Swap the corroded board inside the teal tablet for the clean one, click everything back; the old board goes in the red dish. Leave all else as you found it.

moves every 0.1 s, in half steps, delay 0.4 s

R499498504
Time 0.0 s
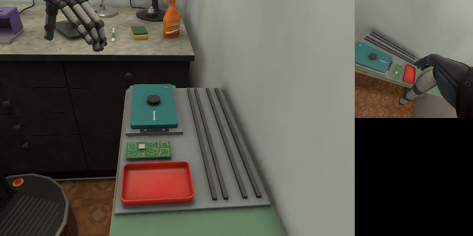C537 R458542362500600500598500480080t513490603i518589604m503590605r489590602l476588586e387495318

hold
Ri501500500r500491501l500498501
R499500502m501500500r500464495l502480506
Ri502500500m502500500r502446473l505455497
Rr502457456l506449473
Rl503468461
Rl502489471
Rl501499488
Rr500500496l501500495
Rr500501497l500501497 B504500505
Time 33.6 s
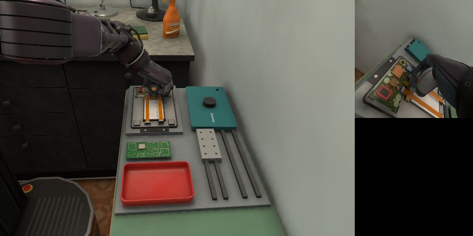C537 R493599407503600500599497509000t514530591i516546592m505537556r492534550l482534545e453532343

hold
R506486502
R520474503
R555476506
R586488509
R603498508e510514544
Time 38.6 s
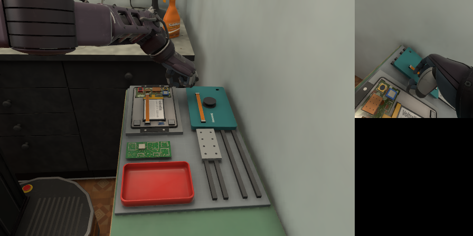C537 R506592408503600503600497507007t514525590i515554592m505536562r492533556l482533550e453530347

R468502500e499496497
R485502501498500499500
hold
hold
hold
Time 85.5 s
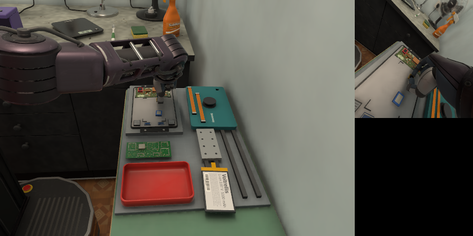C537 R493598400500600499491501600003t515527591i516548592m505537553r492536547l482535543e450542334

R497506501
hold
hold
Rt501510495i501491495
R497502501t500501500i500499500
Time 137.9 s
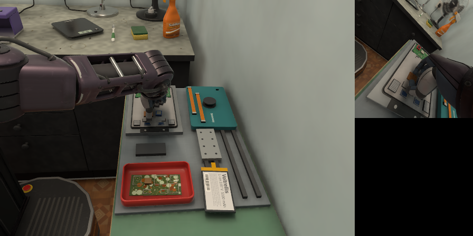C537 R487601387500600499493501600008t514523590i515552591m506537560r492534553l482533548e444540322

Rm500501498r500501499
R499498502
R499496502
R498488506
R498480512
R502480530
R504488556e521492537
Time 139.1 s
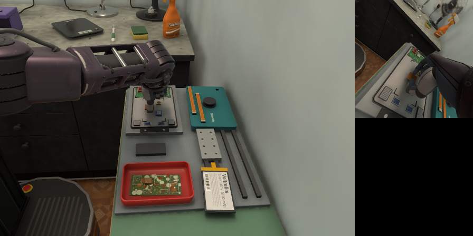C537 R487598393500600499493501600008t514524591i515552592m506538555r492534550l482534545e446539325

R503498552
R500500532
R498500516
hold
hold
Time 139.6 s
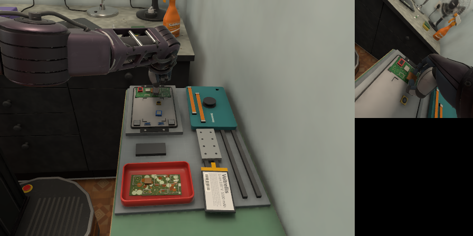C537 R490597412500600499491501600008t514524591i515552592m506538555r492534550l482534545e452538341

R499498502
hold
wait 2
R499502502501498504500
R499506502503498510500
R499510504
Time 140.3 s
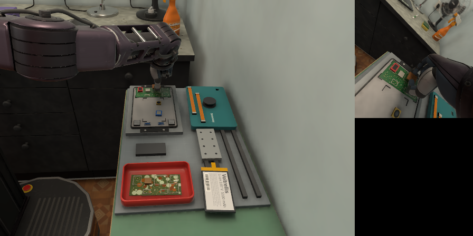C537 R490597417500600499491501600008t514524591i515552592m506538555r492534550l482534545e453539345

R497512501501498504500
R497508501
R497504501
hold
hold
hold
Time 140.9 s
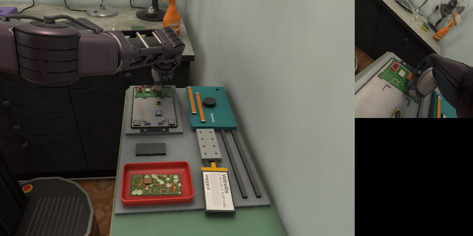C537 R490599417496600500490499599008t514524591i515552592m506538555r492534550l482534545e453542347

Rt499501499i500498499
R497498503t499500500i500499500
Rt500498500i500502500
Rt500495501i499505500
R499498502t500495500i499507500m500500501r500500501l500500501
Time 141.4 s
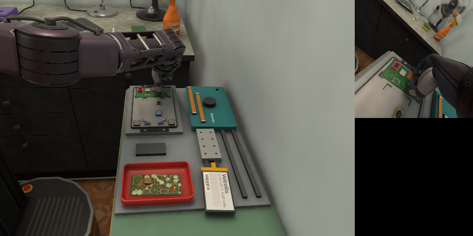C537 R490600417495600500489500599008t515524591i515552592m506538555r492534550l482534545e453542347

Rt500498500m500499504r500500502l500499502
Rt500500499m500500505r500500504
R497490501m500500505l501499502
R497476501m500500503l500500501
R500466489t500502500i500498499r500500502l500500503
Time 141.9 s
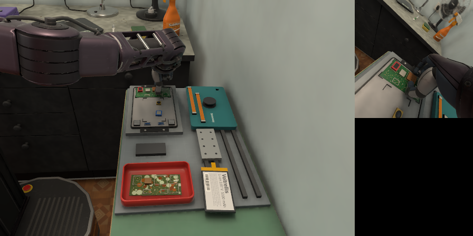C537 R490600417495600500489500599016t514519591i514557592m506537556r492534551l482534546e453542347

R503464467499502496500t500504499i501496498m500500499r500500499l500501501
R506472445t500501500i500498499m500500501r500500501l500500502e491476454
R509486431498502493500t500503499i500497499m500500499r500500499l500500499
R508496439t500499500i500500501m500500501r500500501l500500501
R507500456499502496500t500502500i500497500m500500499r500500499l500500499
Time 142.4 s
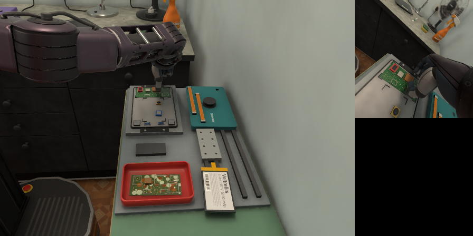C537 R490595415495600500489500599014t514520590i514558592m506537561r492534555l482533549e453540346

R502500475t500499500i500500501m500500501r500500501l500500501
R500500487t500503499i500497499m500500499r500500499l500500499
Rt500500501i500501500m499500501r500500501l500500501
R498500499t500500501
hold
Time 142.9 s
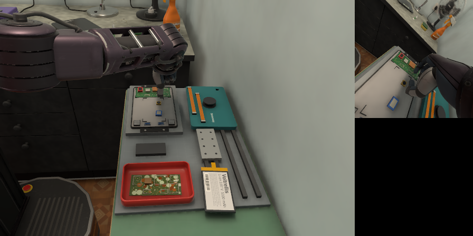C537 R493593401500600500491500600010t514523590i515555591m506537561r492534554l482533549e450537335

Rm500500501
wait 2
R497510501498502499500
R497522501498506499500
R496530499500508500500
R498532499500508500500
R498526499500506500500
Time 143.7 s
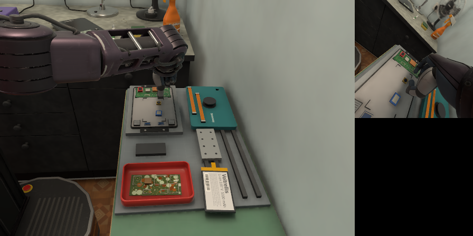C537 R493593400500600499491501600010t514523591i515555591m505537562r492534555l482533550e450537334

R497518503
R497508501
hold
R499500502
Rt500505500i500496501
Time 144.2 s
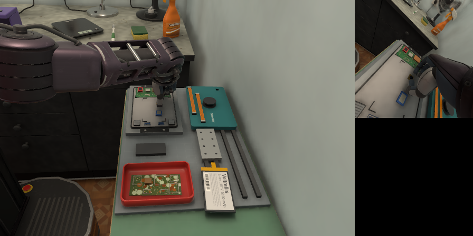C537 R493600399500600499496501600010t514523591i515555591m505537562r492534555l482533550e450541333

hold
Ri500495500
R497498501i501494500
Ri501494500
Rt500497499i500499499
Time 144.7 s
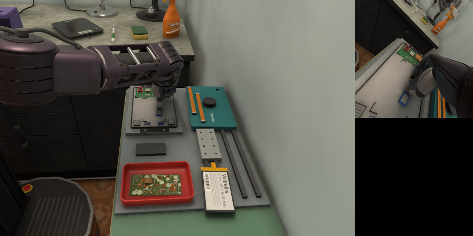C537 R493601400500600499497501600007t514525591i515554592m505537562r492534555l482533550e449542333

Rt501501498i500498498m500500499r500500499l501500499
Rm500500497r500500497l501500498
Rt501503499i501497499
Rm500500497l500500498
Rt500503499i500496499m500500497r500500498l500500498
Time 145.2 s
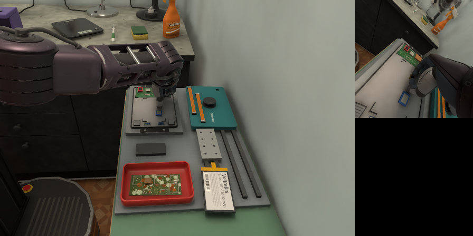C537 R493601400500600499497501600004t514526590i515549592m505537562r492534555l482533550e449541333

Rr499500498
Rt500504499m500500497r499500498l500501498
Rr500501498
hold
R497498501
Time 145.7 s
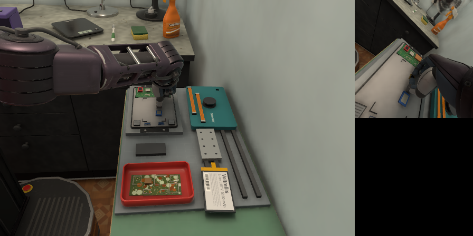C537 R493601400500600499497501600003t515526590i515548592m505537558r492534552l482533547e449541333

hold
R499494502
R498488506
R499480510
R503482527501498498500e508484520
R508488549501494498500
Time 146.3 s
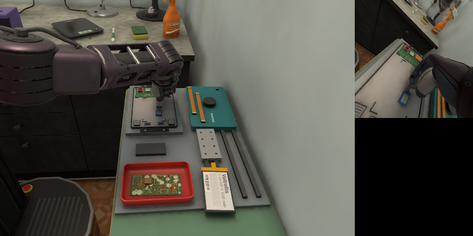C537 R493601399500600499497501600003t514527591i515548592m505537556r492535550l482534545e449541333

R512496568500492500500
R511502572498492499500
R510500561498494499500
R506498544500496500500
R503498527
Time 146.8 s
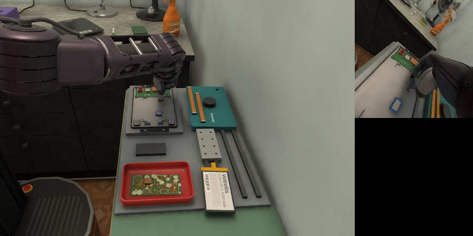C537 R494597404501600499495501600003t514527591i515548592m505537556r492535550l482534545e451539337

R502498513
R500500506501500498500
hold
hold
hold
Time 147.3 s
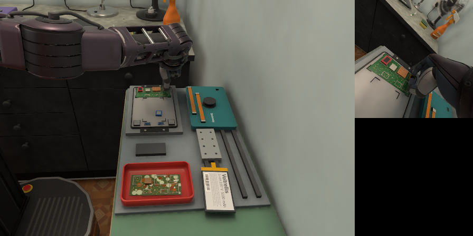C537 R496597417500600499490501600003t514527591i515548592m505537556r492535550l482534545e454541351

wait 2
R499500502497502501500
R499502502496506505500
R499504504495508507500
R499506504496506505500
R499508504
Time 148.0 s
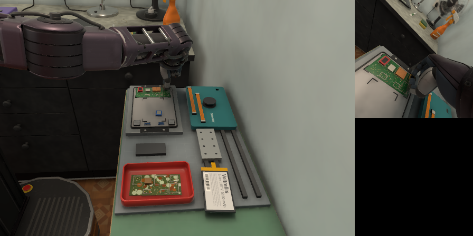C537 R497598418501600499490501600003t514527591i515548592m505537556r492535550l482534545e454541351

R497508501499502502500
R497506501
hold
hold
hold
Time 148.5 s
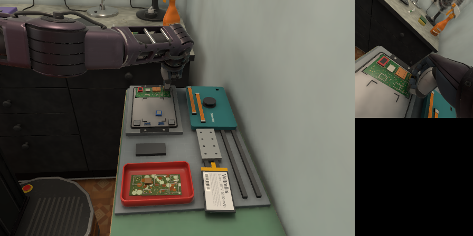C537 R497599418497600496495503600003t514527591i515548592m505537556r492535550l482534545e454542353

Rt500502499i500498499
R499498502t500500499i500499500
Rt500498500i500502500
Rt500495500i500505500
R497498501i499508500m500500502r500500501l500500501
Rt500498500m500500504r500499503
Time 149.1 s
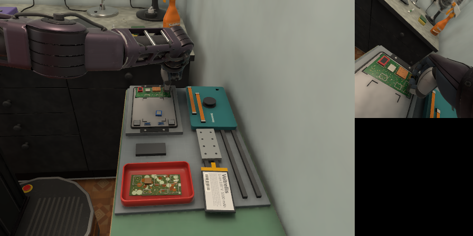C537 R497600418496600497495503600003t514527591i515548592m505537556r492535550l482534545e454542353

Rm500500505r500499504l500500502
R497490501t500501500m500500504r500499504l500500502
R497472501i500500499m500500503r500500502
R496462494501512498500t500499500i500501499r500500502l500499503e500466477
R496466482499528497500
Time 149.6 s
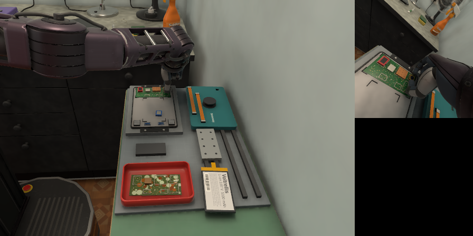C537 R497600418496600497495503600011t514522590i515555592m505537557r492535551l482534546e454542353

R494476468499546497500
R492488461501556498500
R491496459501560498500
R492500457501560498500e480434459
R492500457501562498500e482434473
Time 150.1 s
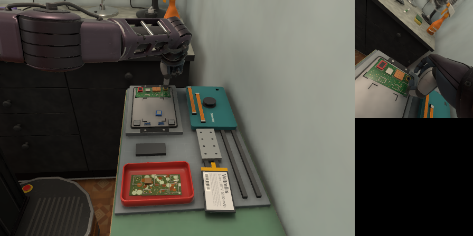C537 R497594417497600497504503600012t514522590i514557591m505537562r492534555l482533550e454537349

R491498459500562500500e482454473
R490498461500562500500e485490465
R494498458499564497500e486510461
R496500458499564497500e488510468
R496498458499564497500
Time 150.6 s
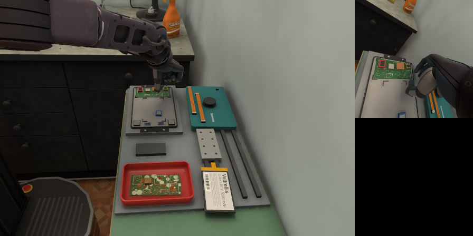C537 R495593406498600498552503585012t514522590i514557591m505537562r492534556l482533550e450523336

R492498461501560498500
R492498461501558496500
R494500468499548497500
R495500477498536499500
R496500488500522500500
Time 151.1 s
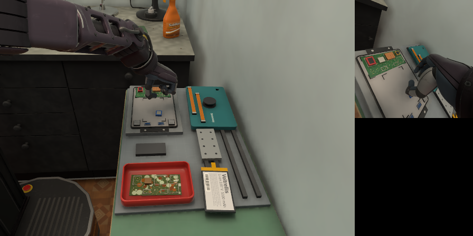C537 R494593395498600499588502547012t514522590i514557591m505537562r492534556l482533550e446522329

R498500495500510500500
R499500497500504500500
hold
R497498501
hold
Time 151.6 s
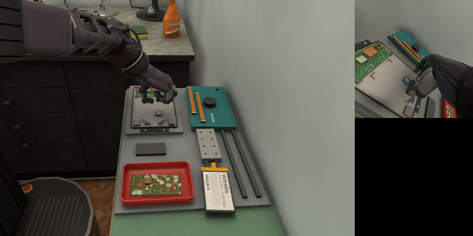C537 R493593388500600500599500511012t514522590i514557591m505537562r492534556l482533550e445524326

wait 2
R499510502498504499500
R499520502498510499500
R501528503500514500500e510510518
R501530503500516500500e510510518
R499526502e508512513
R499520502500506500500e505518504
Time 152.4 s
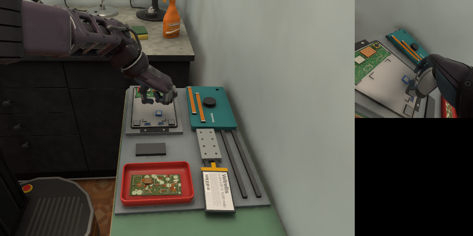C537 R493593387500600500600500509012t514522590i514557591m505537562r492534556l482533550e446524326

R499512502500502500500e502510501
hold
R497500503
hold
hold
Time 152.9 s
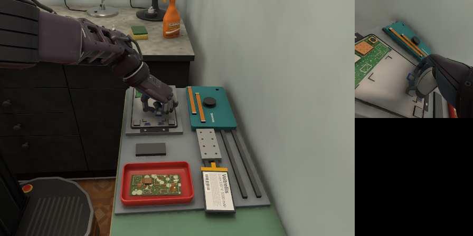C537 R494600387499600500600501499012t514522590i514557591m505537562r492534556l482533550e448527330

Rt500505500i500495500
hold
hold
Ri501495500
hold
Rt500498500i500499500
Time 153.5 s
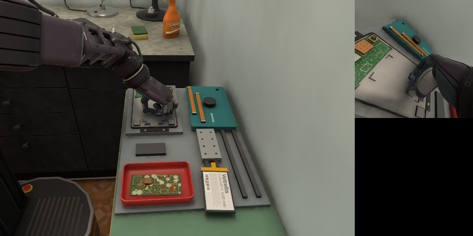C537 R494601387499600500600501498011t514523590i514556591m505537562r492534556l482533550e448528330

Rt501500499i500499499m500500499r500500499l501500499
Rt501501498i500498498m500500497r500500497l501500498
Rt501503499i501496499
Rm500500497l500500498
Rm500500497r500500498l500500498
